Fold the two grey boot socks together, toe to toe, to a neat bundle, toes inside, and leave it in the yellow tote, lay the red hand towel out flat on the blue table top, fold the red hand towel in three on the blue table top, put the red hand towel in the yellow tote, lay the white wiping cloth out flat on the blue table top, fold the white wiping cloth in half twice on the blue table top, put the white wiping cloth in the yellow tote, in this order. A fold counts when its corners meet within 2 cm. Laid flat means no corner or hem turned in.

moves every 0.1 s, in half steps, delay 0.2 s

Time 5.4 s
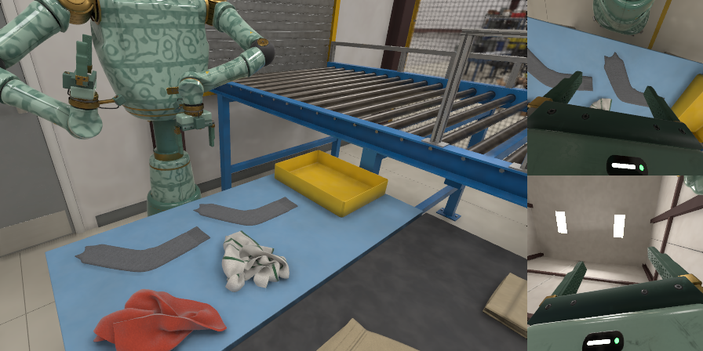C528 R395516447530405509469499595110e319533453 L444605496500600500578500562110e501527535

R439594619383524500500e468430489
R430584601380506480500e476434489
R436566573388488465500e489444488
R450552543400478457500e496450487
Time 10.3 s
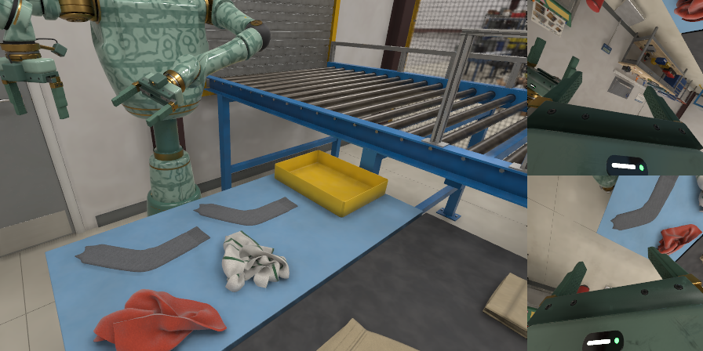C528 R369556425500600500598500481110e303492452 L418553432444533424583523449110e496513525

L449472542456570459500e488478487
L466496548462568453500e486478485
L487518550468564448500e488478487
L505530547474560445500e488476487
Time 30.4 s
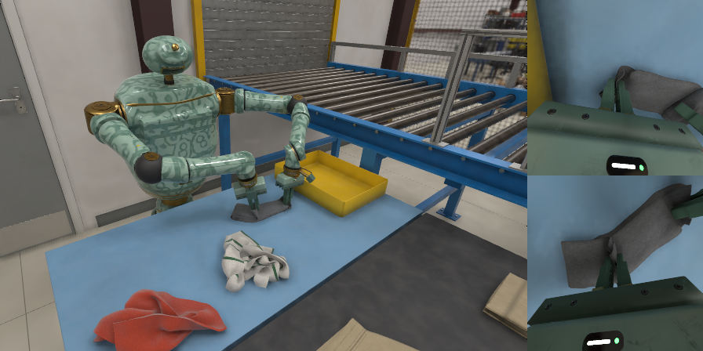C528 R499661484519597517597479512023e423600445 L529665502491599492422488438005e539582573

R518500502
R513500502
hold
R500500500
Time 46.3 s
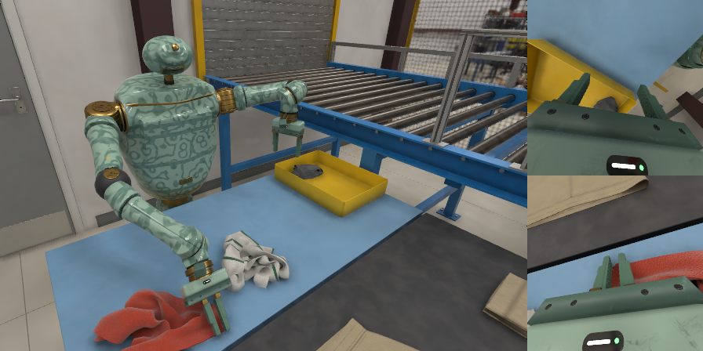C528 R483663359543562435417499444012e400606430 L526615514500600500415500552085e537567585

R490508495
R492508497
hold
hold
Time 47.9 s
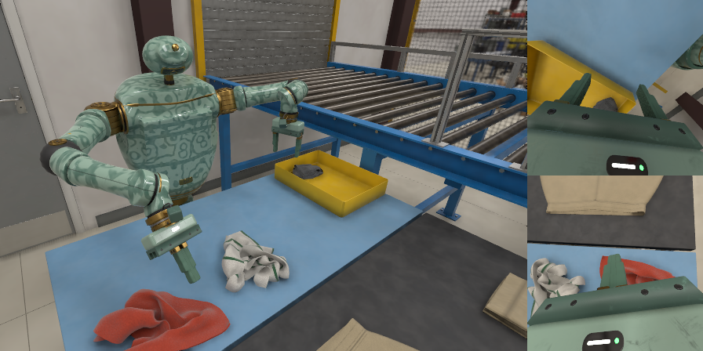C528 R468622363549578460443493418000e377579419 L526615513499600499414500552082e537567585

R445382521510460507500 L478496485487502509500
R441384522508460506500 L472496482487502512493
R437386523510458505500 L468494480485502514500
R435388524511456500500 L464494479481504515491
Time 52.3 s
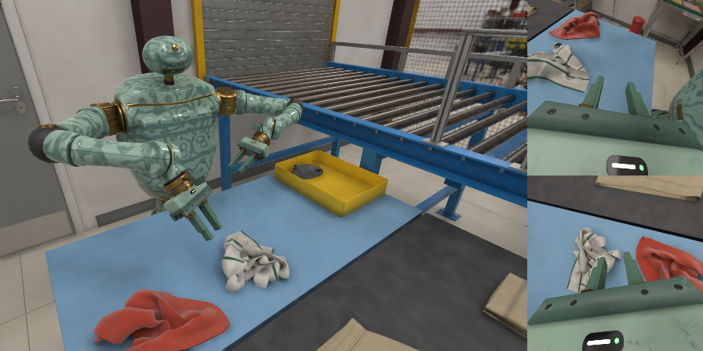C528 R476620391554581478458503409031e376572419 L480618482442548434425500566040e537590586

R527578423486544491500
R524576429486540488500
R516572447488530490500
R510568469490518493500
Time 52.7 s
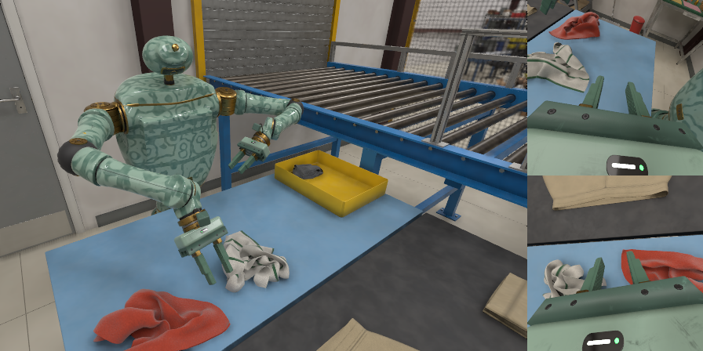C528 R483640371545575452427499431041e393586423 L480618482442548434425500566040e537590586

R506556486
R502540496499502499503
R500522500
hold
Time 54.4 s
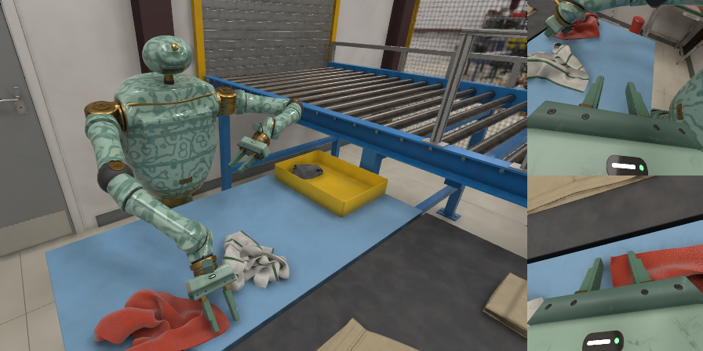C528 R485663364541569441419498441044e403601430 L479618483442547434425500566040e537590586

R493508498
R493506498506500500483
R492506497504500502500
R492508497501500501492
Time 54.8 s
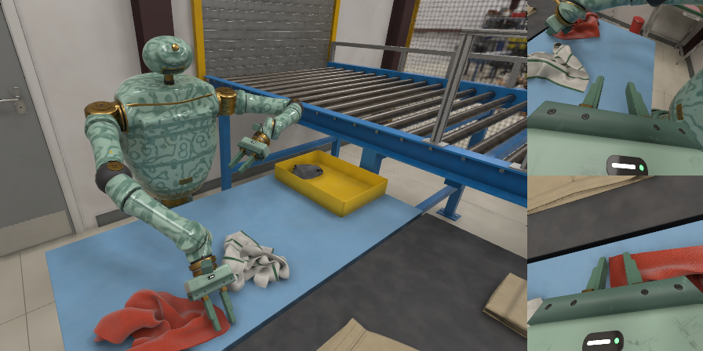C528 R484663363541570441419498441016e402600429 L479618482442547434425500566040e537590586

R489506494501500501492
R489508494503500500495
R492508497503500500495
hold
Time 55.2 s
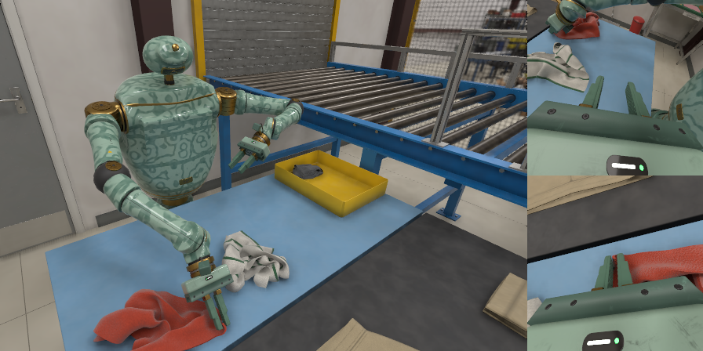C528 R483662363541570442419498441007e401600429 L480618483442547434425500566040e537590586

hold
hold
R499498499500500500490
R494490500501498501500
R490480504503494506500
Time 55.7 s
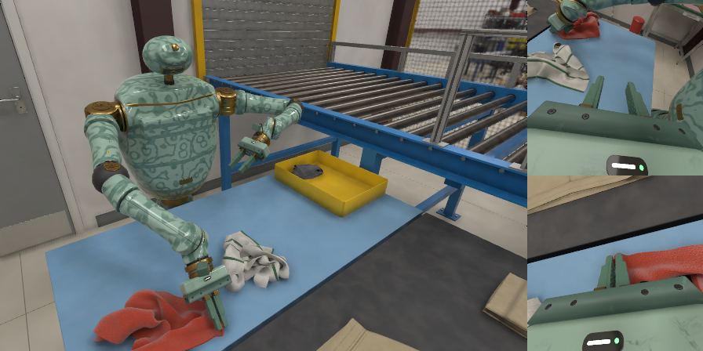C528 R482663362541570442419498441003e400600429 L479618482442547434425500566040e537590586

R484456506504490507500
R479432506505484509500
R471412507507478510500
R468396510508474512500
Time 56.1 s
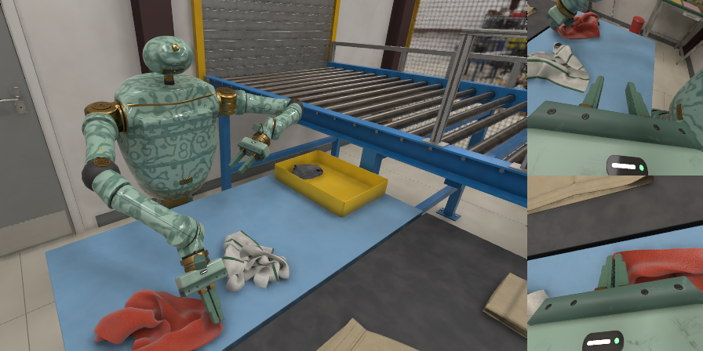C528 R480655363542573446423496436003e396596425 L480618482442547434425500566040e537590586

R464384511509472513500
R463380513509470513500
R460378513510466510500
R456378514508466509500
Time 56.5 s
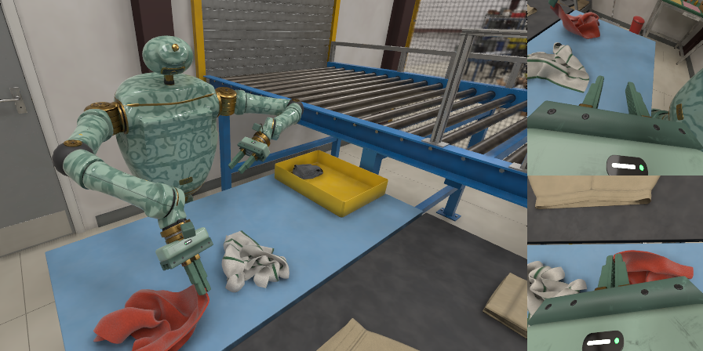C528 R473632365545579458438494422003e385582420 L480618482442547434425499566040e537590586

R454380515510464507500
R450382516508462506500
R447384516508462503500
R443386518510462502500
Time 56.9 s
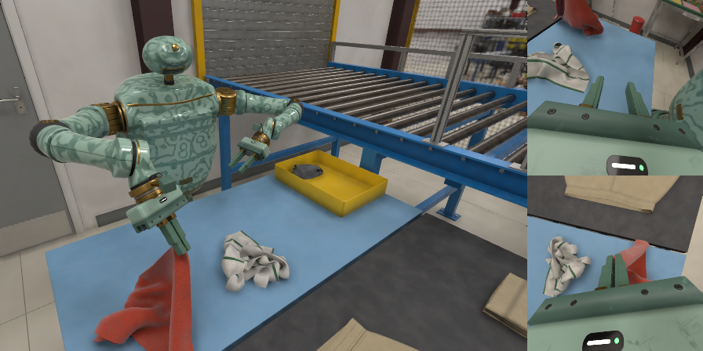C528 R463606368549584476461496408003e376569419 L479618482442547434425499566040e537590586

R438388519508460500500
R437390520507460499500
R435390522507460496500
R435394524509458495500
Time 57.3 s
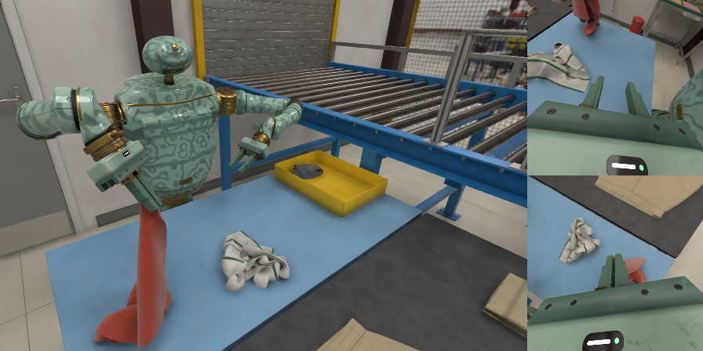C528 R450582372553585495489501401003e371558421 L480618482442547434425499566040e537590586

R438400530509458489500
R445410540510460485500
R461434552509466481500
R481460564508470479500
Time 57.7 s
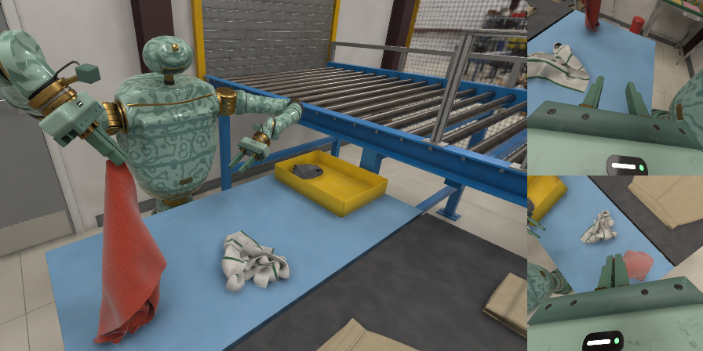C528 R436559377557580517520506402003e374547425 L480618482442547434425499566040e537590586

R499492575509476481500
R518516584509484481500
R539534592508492482500
R553546598508496488500
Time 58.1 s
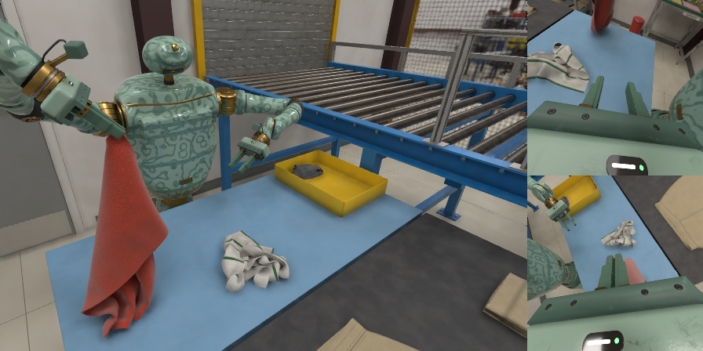C528 R434554392563570533540507409003e363548425 L479618482442547434425500566040e537590586

R560550603507498490500e466544493
R561550604505500493500
R560546600
R557538594502498496500
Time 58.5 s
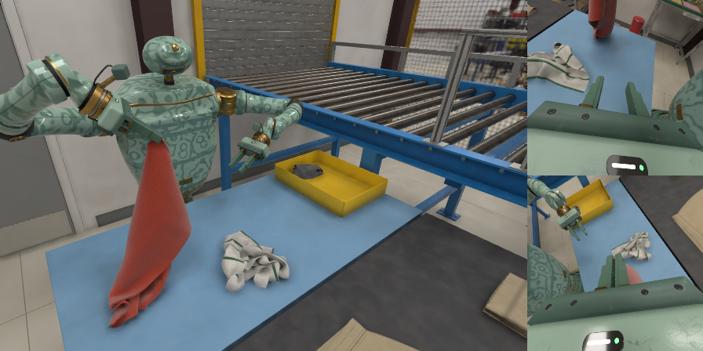C528 R446564413568563537543507410003e351559422 L480618482442547434425499566040e537590586

R549532583
R540526567501500499500
R529516546
R517510530
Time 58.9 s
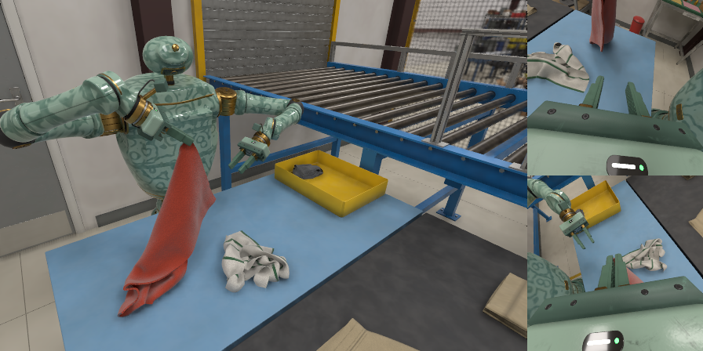C528 R458572432569562538543507410003e353563421 L480618482442547434425499566040e537590586

R508504517
hold
hold
hold
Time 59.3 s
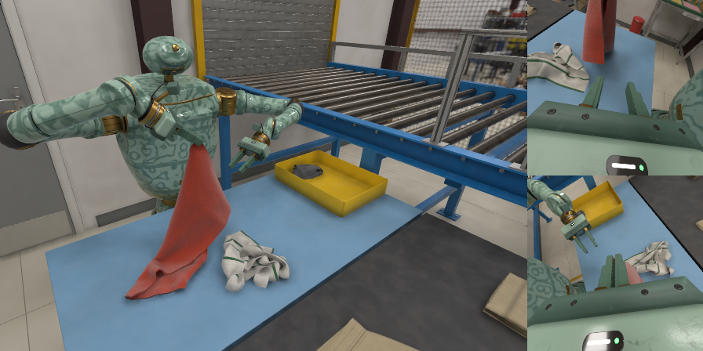C528 R462574437569562538543507410003e356564420 L480618482442547434425500566040e537590586

hold
hold
hold
hold
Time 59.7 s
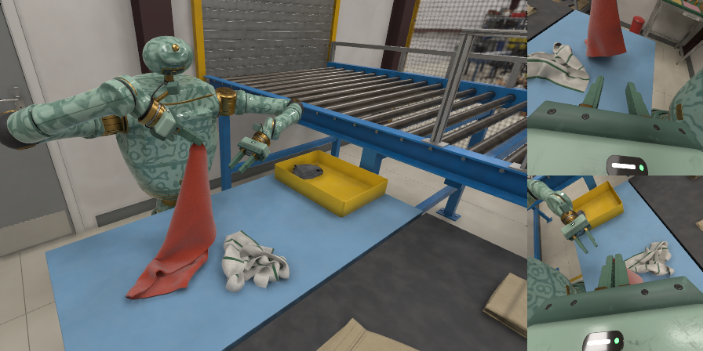C528 R462574437569562538543507410003e356564420 L480618482442547434425499566040e537590586

hold
hold
hold
hold
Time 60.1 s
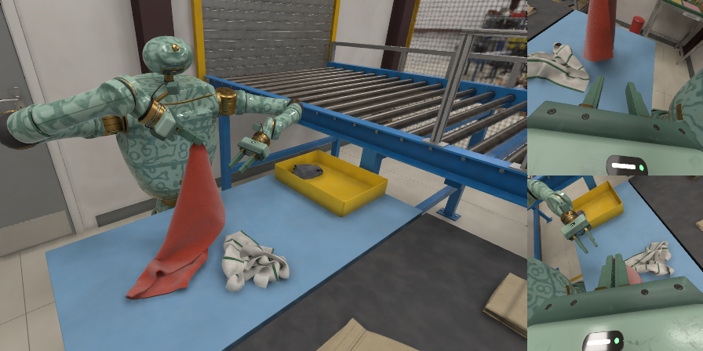C528 R462574437569562538543507410003e356564420 L480618482442547434425499566040e537590586

hold
hold
hold
hold
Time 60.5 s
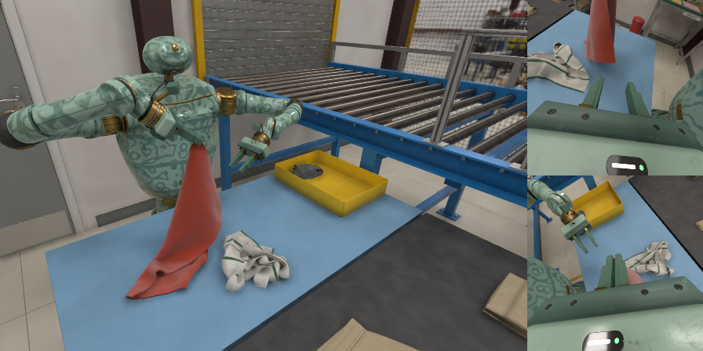C528 R462574437569562538543507410003e356564420 L480618482442547434425500566040e537590586

hold
hold
hold
hold
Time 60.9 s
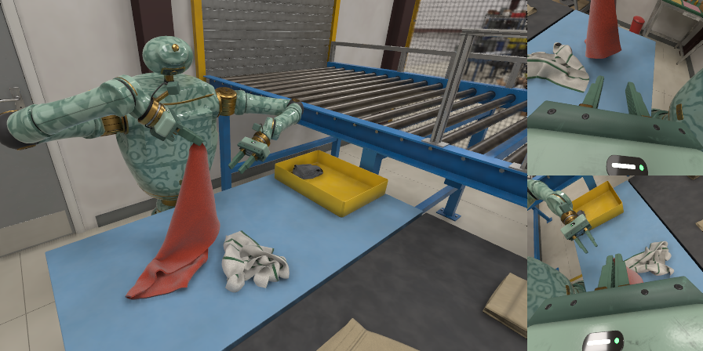C528 R462574437569562538543507410003e356564420 L480618482442547434425500566040e537590586

hold
hold
hold
hold
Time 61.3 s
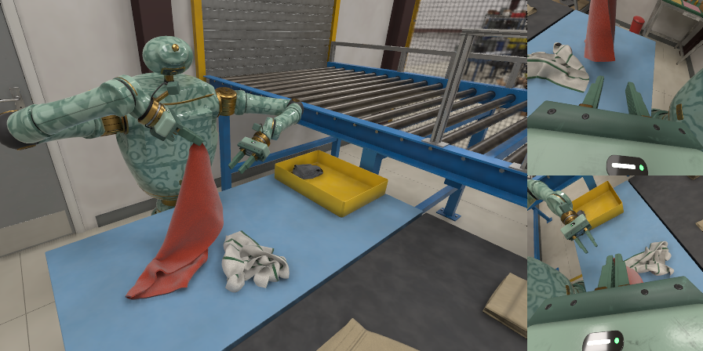C528 R462574437569562538543507410003e356564420 L480618482442547434425500566040e537590586

hold
hold
hold
hold
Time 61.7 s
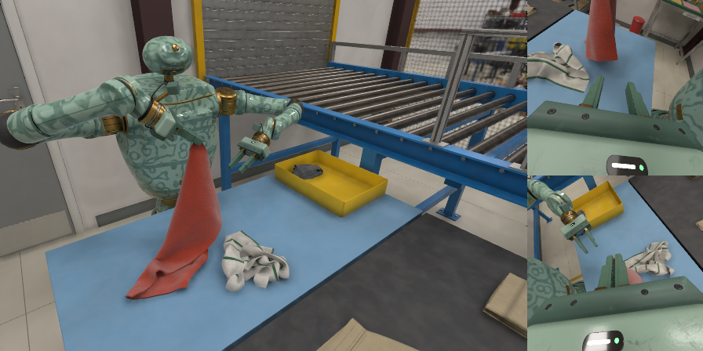C528 R462574437569562538543507410003e356564420 L480618482442547434425500566040e537590586

hold
hold
hold
hold
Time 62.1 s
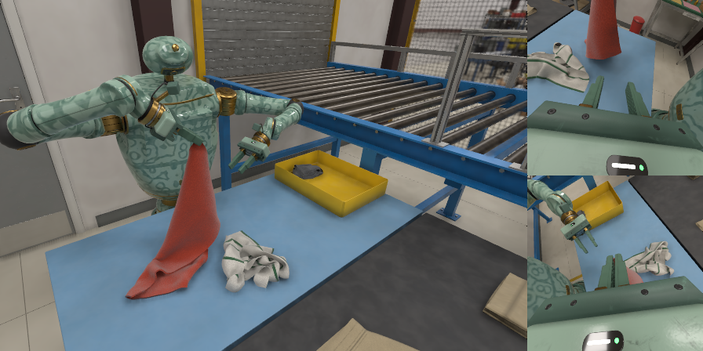C528 R462574437569562538543507410003e356564420 L480618482442547434425500566040e537590586

hold
hold
hold
hold
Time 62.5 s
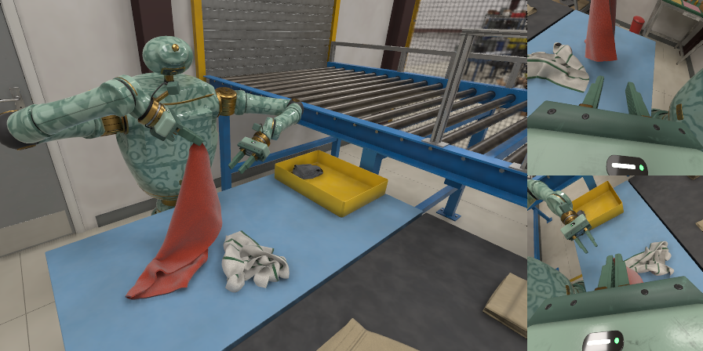C528 R462574437569562538543507410003e356564420 L480618482442547434425500566040e537590586

hold
hold
hold
hold
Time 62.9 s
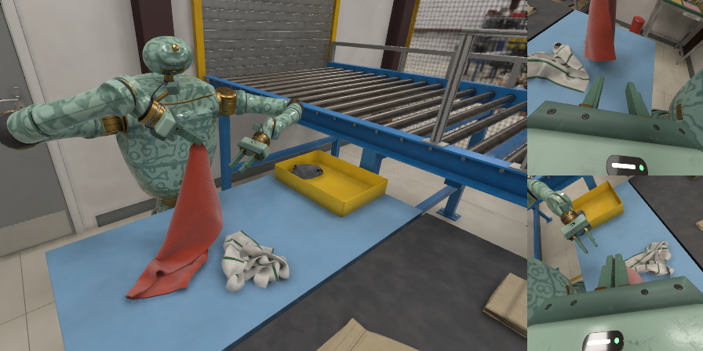C528 R462574437569562538543507410003e356564420 L480618482442547434425500566040e537590586

hold
hold
hold
hold
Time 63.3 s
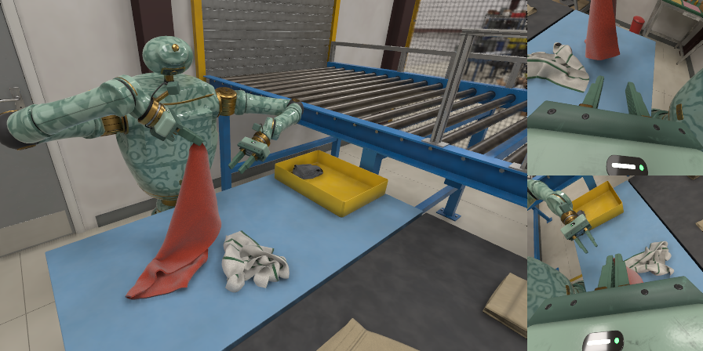C528 R462574437569562538543507410003e356564420 L480618482442547434425500566040e537590586

hold
hold
hold
hold
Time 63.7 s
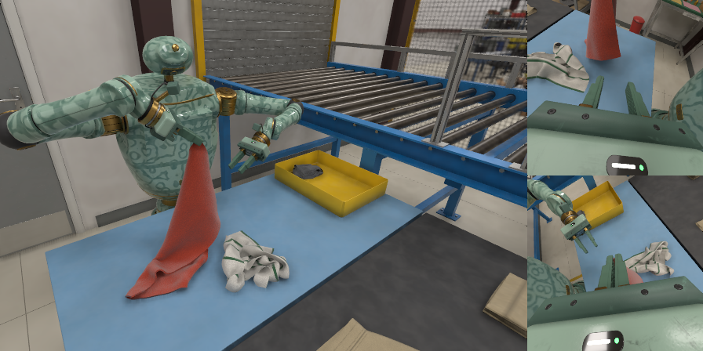C528 R462574437569562538543507410003e356564420 L480618482442547434425500566040e537590586

hold
hold
hold
hold
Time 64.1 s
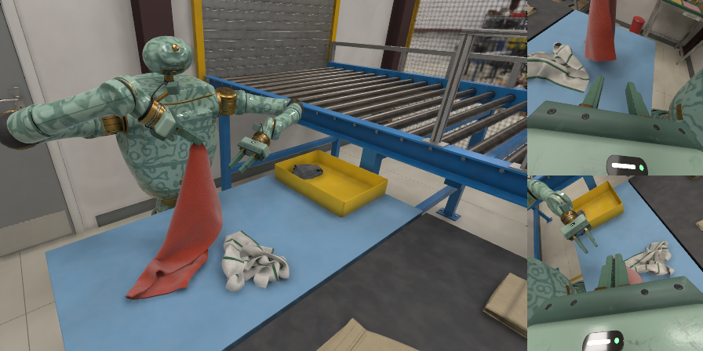C528 R462574437569562538543507410003e356564420 L480618482442547434425500566040e537590586

hold
hold
hold
hold
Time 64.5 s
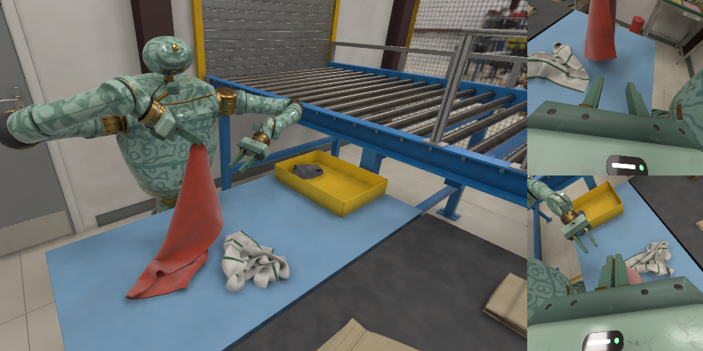C528 R462574437569562538543507410003e356564420 L480618482442547434425500566040e537590586

hold
hold
hold
hold
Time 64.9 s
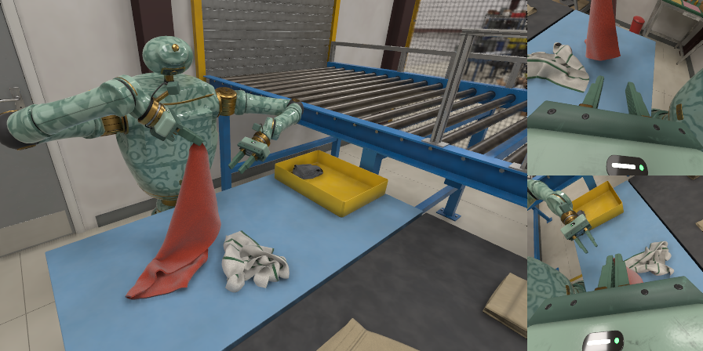C528 R462574437569562538543507410003e356564420 L480618482442547434425500566040e537590586

hold
hold
hold
hold
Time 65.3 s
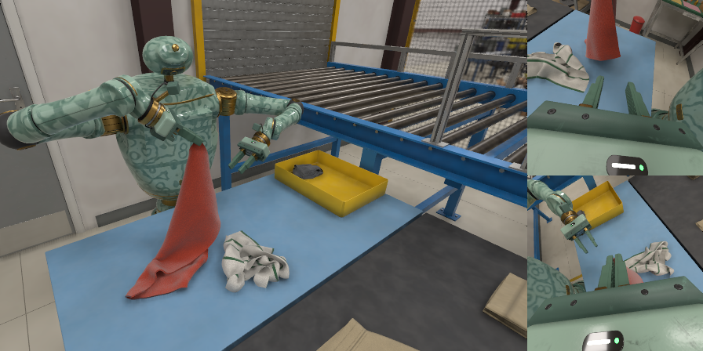C528 R462574437569562538543507410003e356564420 L480618482442547434425500566040e537590586

hold
hold
hold
hold
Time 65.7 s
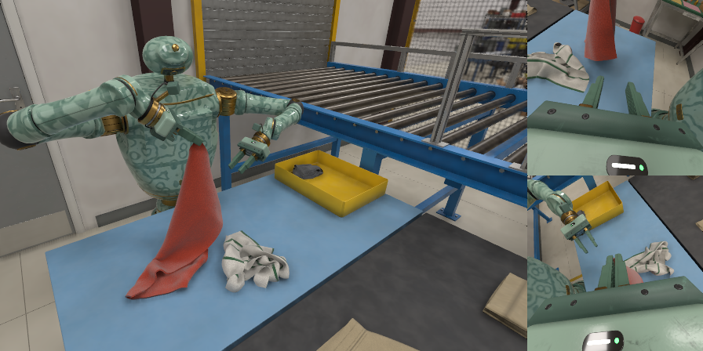C528 R462574437569562538543507410003e356564420 L480618482442547434425500566040e537590586

hold
L487504495517484498500
L474510486534468496500
L465512480540454493500e509490418
L465512477540444493500e501494390
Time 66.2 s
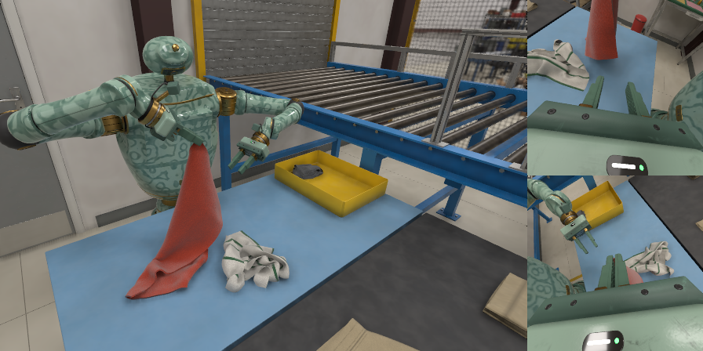C528 R462574437569562538543507410003e356564420 L478618482445551434422496562040e538589584

L467508476537436493500e492482365
L465508477532434490503e476468348
L461510479523432490500e455456340
L460512480517430489500
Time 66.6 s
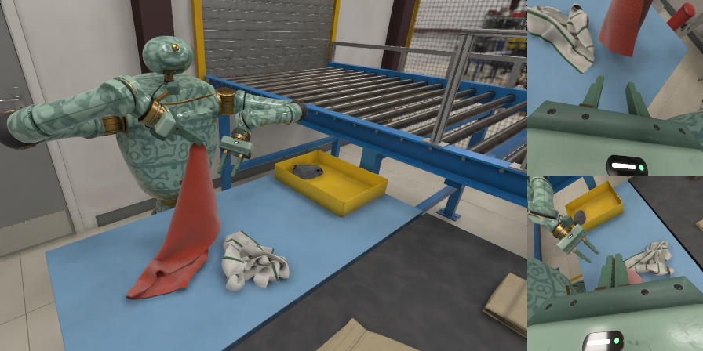C528 R462574437569562538543507410003e356564420 L470621476478575437403487518040e536584552

L463510480512430486500e410432347
L463510480505430485500e385408361
L460510480498430483500e363406379
L463510480492432483500e352422402
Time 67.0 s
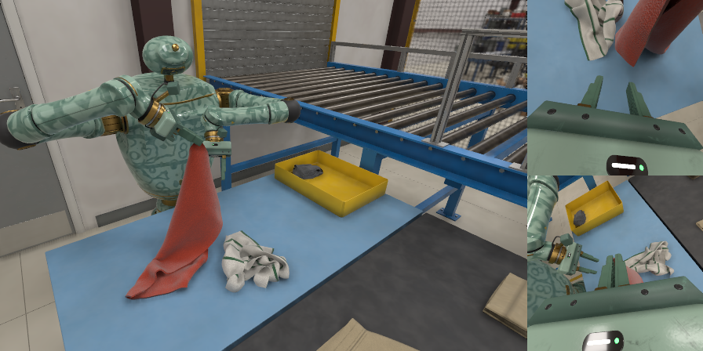C528 R462574437569562538543507410003e356564420 L462624472511582444404493472043e524574527

L471512475484434480500e349438425
L483514470481438479500e368470445
L504512469484458485500e423500470
L524510473490480493500e479512489
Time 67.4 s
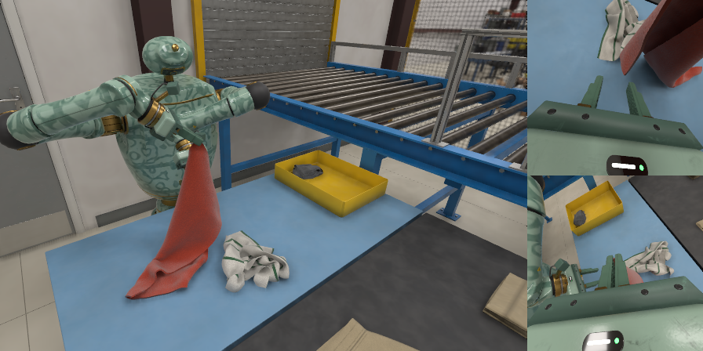C528 R462574437569562538543507410003e356564420 L455627466549575455431501427043e493557505

L535508476497492497500
L535506479
R499498501 L529504484
L522502488e514496506
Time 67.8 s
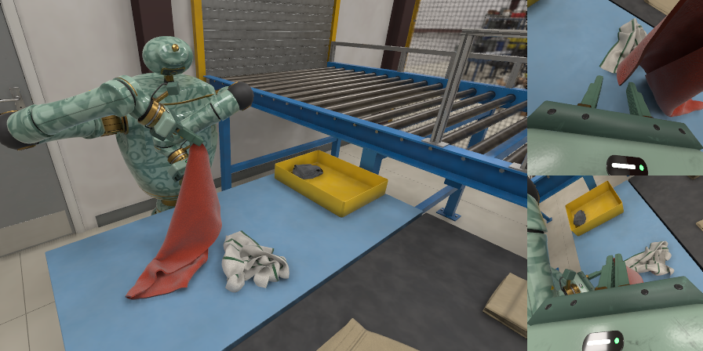C528 R462575437569562538543507410003e356564420 L459629460564567462449500414043e484558501

L513500493
L504500499
hold
hold
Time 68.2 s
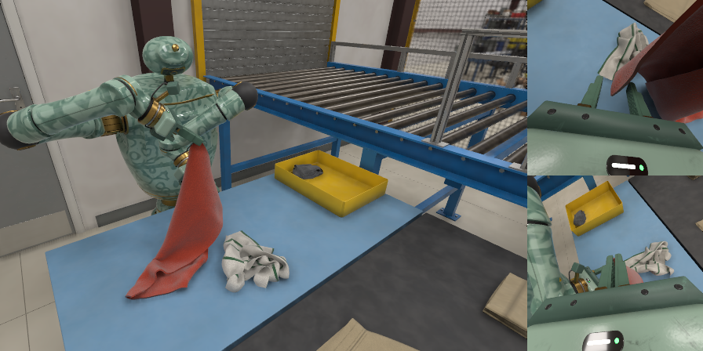C528 R462574437569562538543507410003e356564420 L464630457564567462449500414043e487557502

hold
hold
L499498501
hold
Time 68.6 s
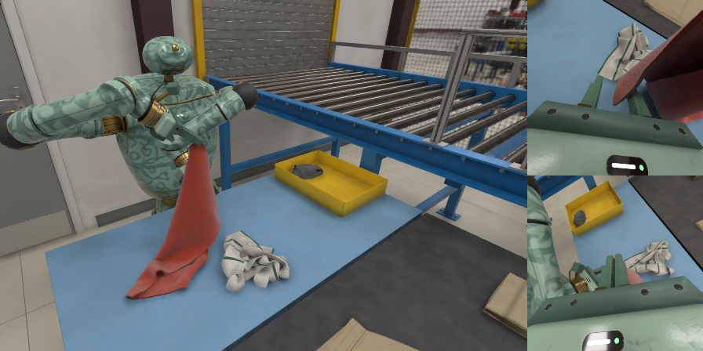C528 R462574437569562538543507410003e356564420 L464630457564567462449500414043e487558502

L499498501
hold
hold
L499498501499500501479
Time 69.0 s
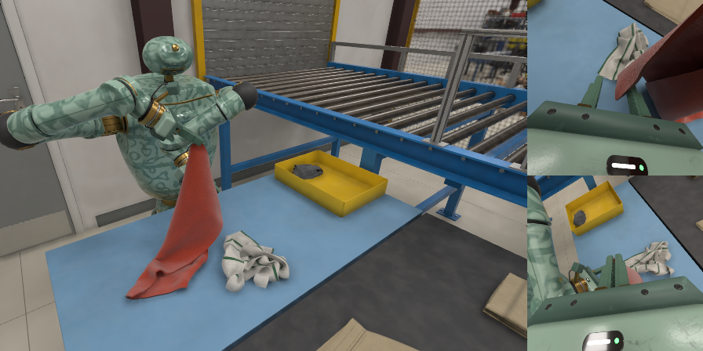C528 R462574437569562538543507410003e356564420 L464630457564567462449500414043e487557502

hold
hold
hold
L500500500499500499478
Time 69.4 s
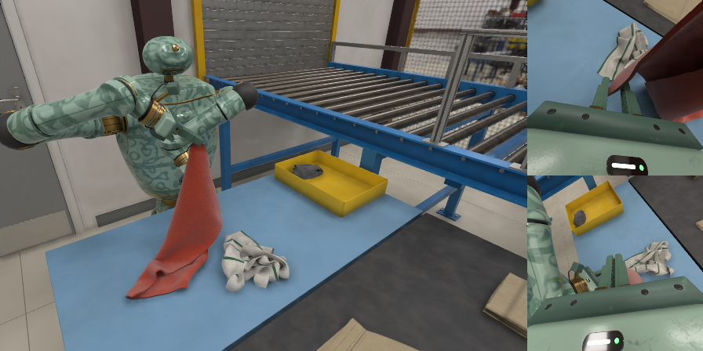C528 R462574437569562538543507410003e356564420 L464630457563567461448499414022e487557502

hold
hold
hold
hold
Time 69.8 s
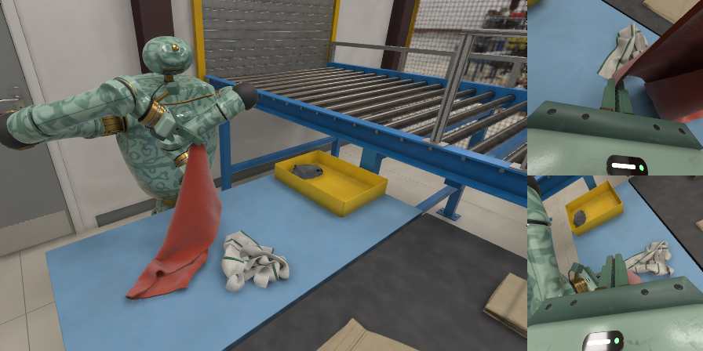C528 R462574437569562538543507410003e356564420 L464630457564567461448499414003e487557502

hold
hold
hold
hold
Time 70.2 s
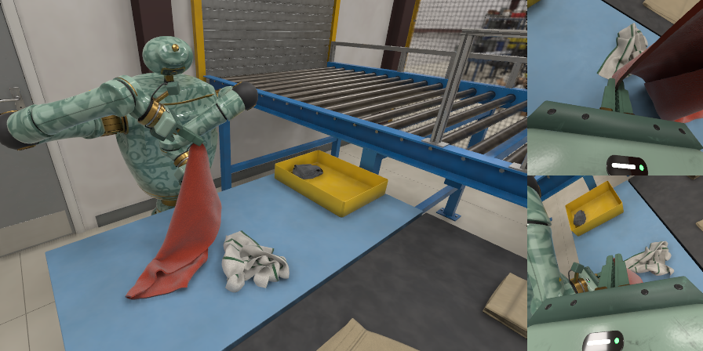C528 R462574437569562538543507410003e356564420 L464630457564567461448499414003e487557502

hold
R499494501499500501500 L501490504503502500500
R496488501496500501500 L504482507507506499500
R494482503493500501500 L507470507510510499500
R493476504491500503500 L510460510511514498500
R491468505490498504500e503468509 L512448513516518496500
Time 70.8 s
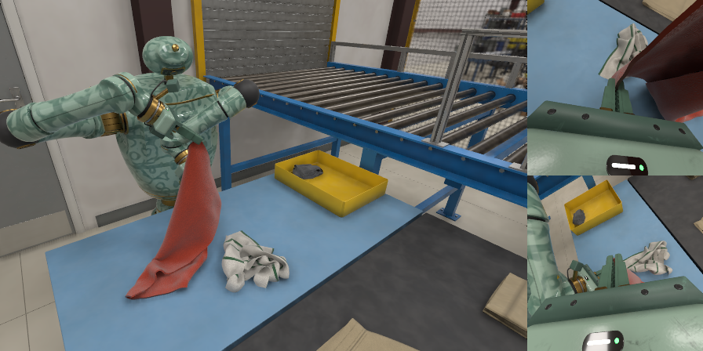C528 R461573437569563536543506410003e356563421 L464627458563568461446502416003e488556503

R488462505488498505500 L515436516520524498500
R486456505484500506500 L518422519523528498500
R486452505480500508500 L520412522526532495500
R484446506478500509500 L523398525527540494500
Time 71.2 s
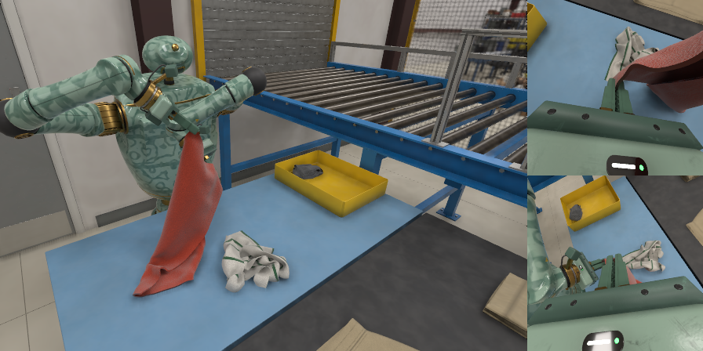C528 R459566438566568531543500410003e356557422 L467615460557572460433513427003e494547510

R480442508477500510500 L526390528530546494500
R478442509474498510500 L527384529530550494500
R480444511473498512500 L527380529530552494500
R480446511473500512500 L529378528530556491500
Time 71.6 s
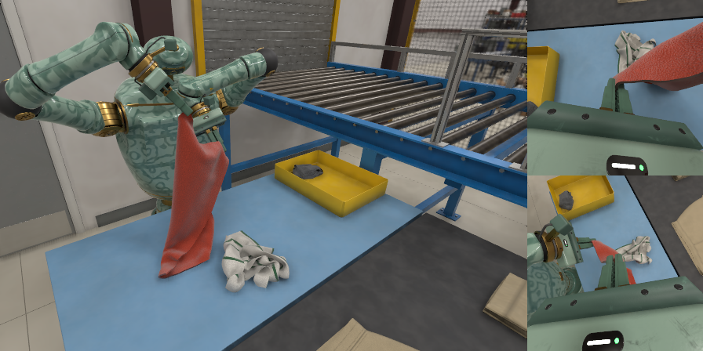C528 R455554439561577519544488411003e358547426 L473592466548578459415530457003e503533526

R480448511473498512500 L527380527527560491500
R480454513473498515500 L526384528524562491500
R483458513473498515500 L524388526522562491500
R485464514474498513500 L523398525519558491500
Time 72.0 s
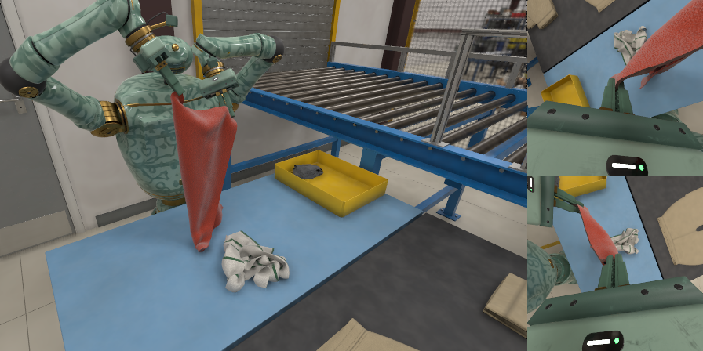C528 R451542442553584504547474416003e360535433 L479565472534584458408539504003e509524546

R485468511477500510500 L520410522516552491500
R487472509480500511500 L516424518512546492500
R488478511483498511500e511480520 L514436515509540495500
R493484510486498508500e511488512 L512448513506534495500e496496504
